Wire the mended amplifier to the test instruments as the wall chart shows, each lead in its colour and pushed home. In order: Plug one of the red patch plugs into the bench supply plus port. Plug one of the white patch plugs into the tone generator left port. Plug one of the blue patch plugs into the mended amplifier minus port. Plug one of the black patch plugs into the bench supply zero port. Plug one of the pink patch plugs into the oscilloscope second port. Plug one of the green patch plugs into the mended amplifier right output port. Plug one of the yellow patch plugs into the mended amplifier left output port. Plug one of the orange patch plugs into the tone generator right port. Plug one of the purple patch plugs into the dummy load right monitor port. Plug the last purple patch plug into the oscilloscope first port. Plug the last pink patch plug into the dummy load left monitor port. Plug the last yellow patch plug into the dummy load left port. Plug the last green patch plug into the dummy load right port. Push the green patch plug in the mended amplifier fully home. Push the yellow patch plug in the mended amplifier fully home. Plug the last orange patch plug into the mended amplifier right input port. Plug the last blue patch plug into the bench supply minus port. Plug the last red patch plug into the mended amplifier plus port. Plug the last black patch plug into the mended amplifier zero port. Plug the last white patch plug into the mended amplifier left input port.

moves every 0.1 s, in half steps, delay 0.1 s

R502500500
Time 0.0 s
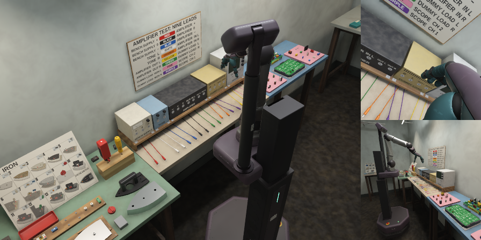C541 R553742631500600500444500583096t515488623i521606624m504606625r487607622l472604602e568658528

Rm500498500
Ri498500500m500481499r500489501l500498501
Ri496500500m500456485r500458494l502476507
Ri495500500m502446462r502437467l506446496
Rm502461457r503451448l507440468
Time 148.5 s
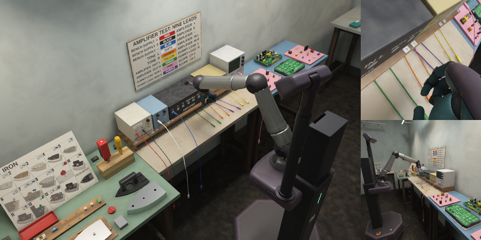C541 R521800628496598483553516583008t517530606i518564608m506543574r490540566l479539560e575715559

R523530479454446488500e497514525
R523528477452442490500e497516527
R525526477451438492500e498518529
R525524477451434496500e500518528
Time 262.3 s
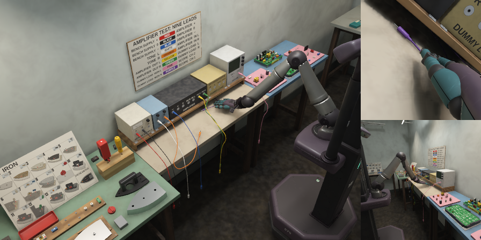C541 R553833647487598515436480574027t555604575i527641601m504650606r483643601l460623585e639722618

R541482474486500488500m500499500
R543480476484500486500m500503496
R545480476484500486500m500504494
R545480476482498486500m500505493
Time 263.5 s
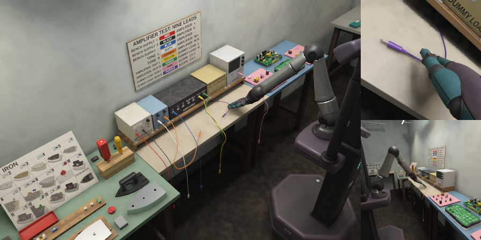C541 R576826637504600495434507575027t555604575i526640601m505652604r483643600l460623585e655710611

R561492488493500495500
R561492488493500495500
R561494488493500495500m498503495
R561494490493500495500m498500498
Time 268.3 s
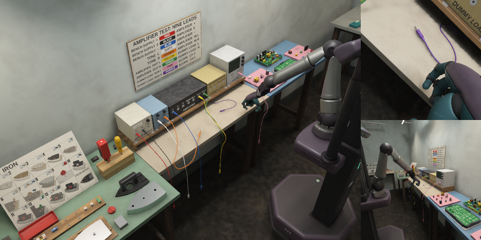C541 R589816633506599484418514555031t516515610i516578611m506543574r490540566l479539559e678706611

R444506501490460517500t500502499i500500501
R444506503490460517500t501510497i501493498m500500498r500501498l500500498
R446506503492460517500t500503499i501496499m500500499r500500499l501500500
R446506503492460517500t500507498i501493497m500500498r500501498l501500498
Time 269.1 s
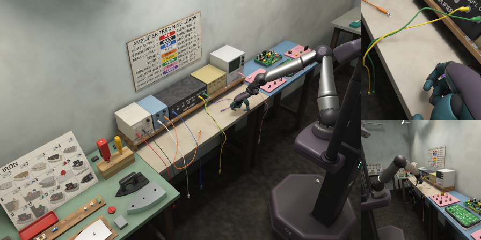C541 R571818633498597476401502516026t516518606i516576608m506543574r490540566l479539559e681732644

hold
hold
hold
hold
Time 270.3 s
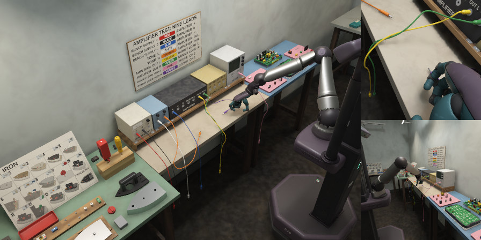C541 R571818633498597476401502515027t516518607i516576608m506543574r490540566l479539559e681733644

R474502516517528490500e441444451
R450500533532552482500e384406400
R426498548536576479500e344400371
R409494560532592482500e330432375
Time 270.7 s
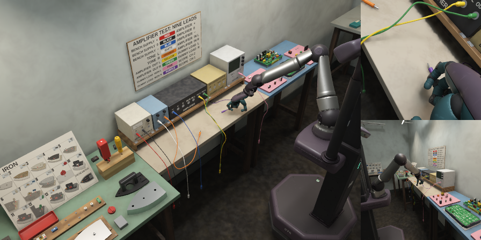C541 R567820636502599484405506531030t516516607i516578608m506543574r490540566l479539559e674727639

R406496567519602493500e339470396
R412504566505606505500
R432520553498588512500
R458540534496560515500
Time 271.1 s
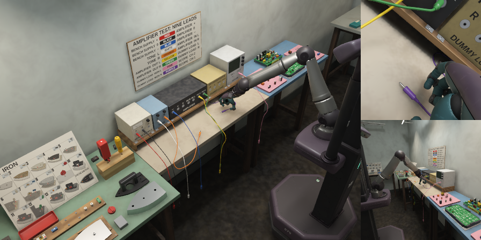C541 R553820646501600492434507575030t516516607i516578608m506543574r490540566l479539559e650719623

R480546517497532510500
R493538507
hold
hold
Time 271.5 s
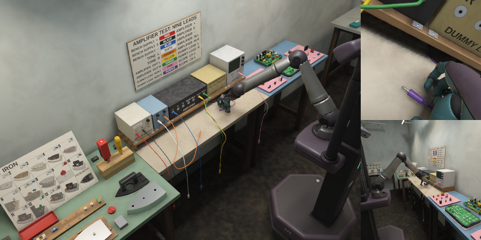C541 R548827649494599490449505586030t516516607i516578608m506543574r490540566l479539559e640723620

hold
hold
hold
hold
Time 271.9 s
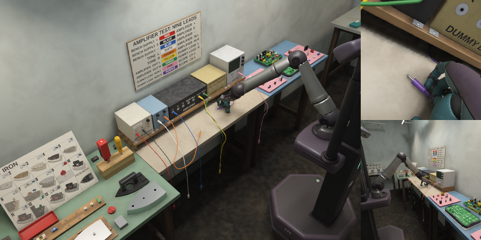C541 R548827649493599490450505586030t516516607i516578607m506543574r490540566l479539559e639723620

R504502499
hold
hold
hold
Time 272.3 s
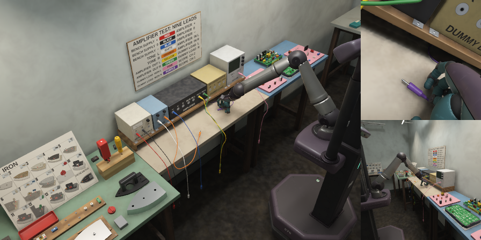C541 R548827649493599491449505586030t516516607i516578607m506543574r490540566l479539559e639723620

R505500495498500502500t500505500i500495501
R509500491497500504500t501507500i500498500
R510500487495500507500t501508498i501492498m500500498r500500498l500500499
R510500485495500507500t501515495i502485495m500500497r500500497l501500497
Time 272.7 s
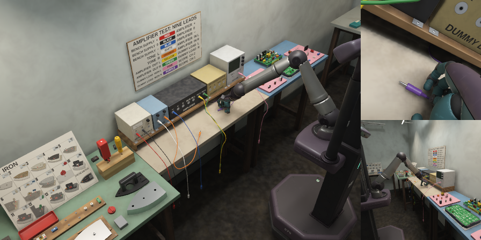C541 R549827649492599490449505586023t517521607i516575607m506543574r490540566l479539559e640723620

R508500485495498509500t501518493i503481492m500500497r500500497
R508498485495498509500t502516495i503485495m500500497r500500497l501501497
R510498485495498509500t500493504i499506505m500500503r500500503l500500503
R510498485495500509500m500500502r500500502l500500503
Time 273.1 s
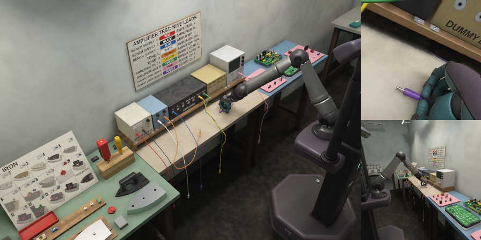C541 R550828646488598487449505586000t518540601i520556600m506543570r490540562l479540556e641721619

Ri497511506m500500502r500500502l500500502
Ri498508505m500500501r500500501l500500501
hold
Ri500501501
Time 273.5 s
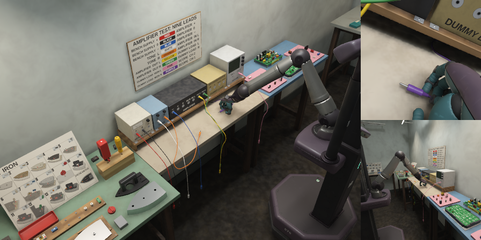C541 R550828644485598485449505586013t517527606i517567607m506543574r490540565l479539559e642720618

hold
hold
R493500493498492500500
R488498487500484500500
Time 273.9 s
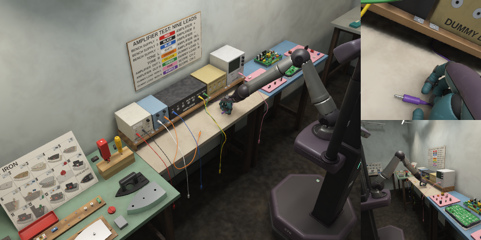C541 R550827644485598485449505586014t517527606i517568608m506543574r490540566l478539560e642720618

R486498488
Ri499500501
hold
hold
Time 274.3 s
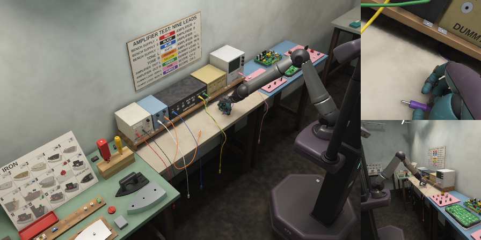C541 R548827643486598484443505582014t517527606i517568608m506543574r490540566l478539560e642721619

hold
R506500501
R508500501t500505500i500495500
Ri501494500
R506500501
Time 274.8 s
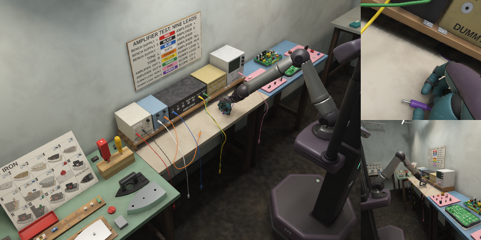C541 R549827643486598484443505582010t517529606i517565608m506543574r490540566l478539560e643721619

Ri501495500
Rt500501500i500495500
Rt500502500i500495500
Rt500503500i500495500
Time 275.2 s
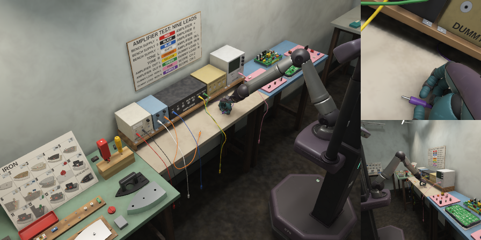C541 R549827643486598484443505582004t517532607i518559608m506543574r490540566l478539560e643720619

Rt500504500i501495500
Rt500499500i500497500
Rt500501498i500498498
Rt501504497i501496497m500500498r500501498l500500498
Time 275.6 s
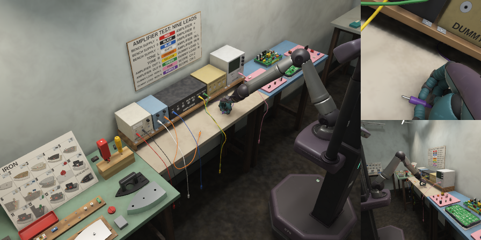C541 R549827643486598484443505582001t517533607i519556609m506543574r490540566l478539560e643720619

Rt501507497i501495497m500500497r500500497l501500497
Rt501505498m500500497r500500497
Rt501506498i501494497m500500497r500500497l501501497
Rm500500497r500500497
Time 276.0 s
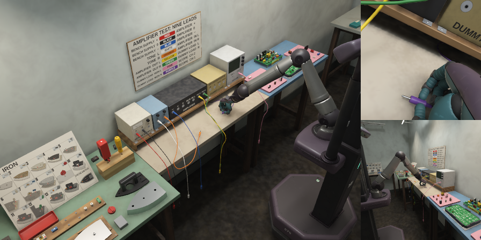C541 R549828643486598484443505582000t518535606i519555607m506543571r490540563l479539557e643721619

Rm500500497r500500497l500500498
Rm500500497r500500497l500500498
hold
Rm500500497r500501497l500501498
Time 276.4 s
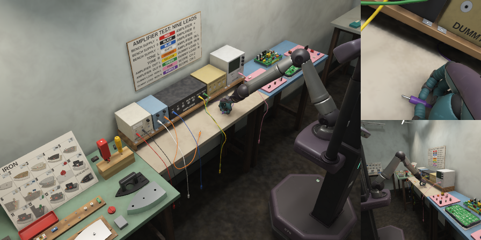C541 R549828643486598484443505582000t518535606i519555608m506543566r490540559l479540553e643721619

R504496499
R508478497
R513458494500502500500m500501498r500501499l500501499
R523438491500506500500e541472489
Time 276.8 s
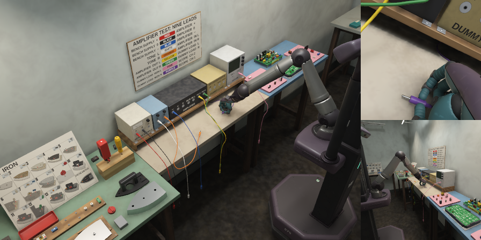C541 R549826643486598484443505582000t518535606i519555608m506543564r490541557l478541552e643720619

R532426486498510500500
R542418484498516500500m500501500r499501499
R550412481500520500500
R556408481500522500500
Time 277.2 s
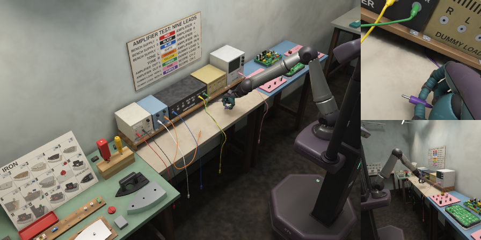C541 R554815641485598485448505585000t518535606i519555608m506545563r490542556l478542551e650715616

R558404480500522500500
R554398483500520500500
R549392486500518500500
R541386487500512500500
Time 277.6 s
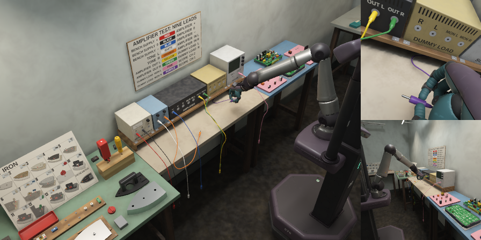C541 R562800639483598487458505591000t518535606i519555608m506545563r490542556l478542551e660707606

R535382489500510500500
R529380490500506500500e552478447
R527378492500506500500e546482450
R528376494
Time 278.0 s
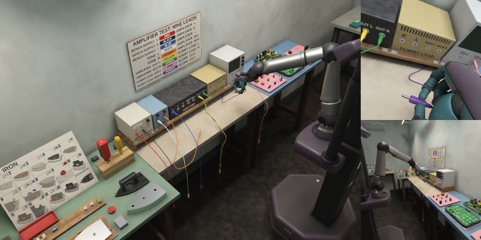C541 R567782637482598488463504593000t518535606i519555608m506545563r490542556l478542551e669702596

R527376492502504500500
R529376490502504500500
R529376490504504501500
R529376490506502503500
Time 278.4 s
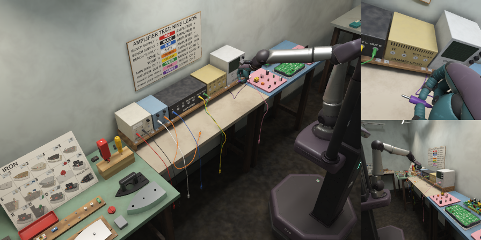C541 R572760636481598490466503594000t518535606i519555608m506545563r490542556l478542551e676699585

R529376488508500503500
R529376488511500505500
R529376488511498505500
R529376488513498506500
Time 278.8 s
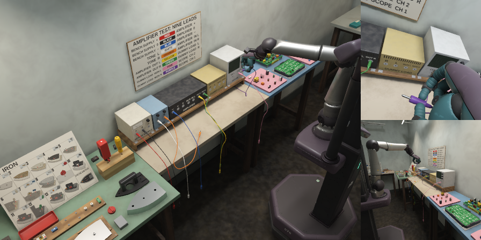C541 R575743635479598494466498594000t518535606i519555608m506545563r490542556l478542551e679698578

R528376486513498506500
R529376488515498506500
R529378488515498506500
R529376488515496506500
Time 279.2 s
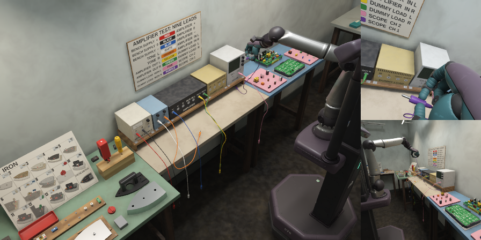C541 R579724633476597501465490593000t518535606i519555608m506545563r490542556l478542551e682699571

R528374486515496508500
R526370484517496508500
R524366483519496510500
R524362481521494509500
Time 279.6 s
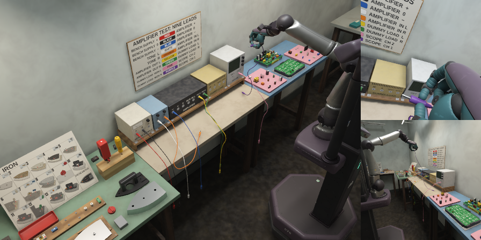C541 R583704631472596509464481591000t518535606i519555608m506545563r490542556l478542551e683699568

R521358479524492511500
R521356479524492513500
R522362481524494513500
R520388481517498510500
